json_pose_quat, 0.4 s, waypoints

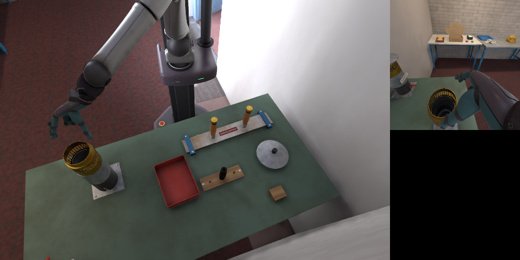R 491 -421 354, 52 -15 -84, -22 -98 3, 96, tips 15 -12 123, 23 106 124, 7 107 125, -10 40 66, -21 39 60. Base. Camera 926 -69 987, -51 8 -86, 18 98 -2
{"arm": {"position": [0.491, -0.421, 0.354], "rotation": [0.047, 0.954, -0.101, 0.280], "gripper": 0.096, "thumb": [0.015, -0.012, 0.123], "index": [0.023, 0.106, 0.124], "middle": [0.007, 0.107, 0.125], "ring": [-0.010, 0.040, 0.066], "little": [-0.021, 0.039, 0.060]}, "base": [0.000, 0.000, 0.000]}

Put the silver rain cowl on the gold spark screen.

{"arm": {"position": [0.494, -0.372, 0.355], "rotation": [0.024, 0.957, -0.039, 0.286], "gripper": 0.071, "thumb": [0.015, 0.007, 0.124], "index": [0.024, 0.088, 0.125], "middle": [0.007, 0.092, 0.125]}}
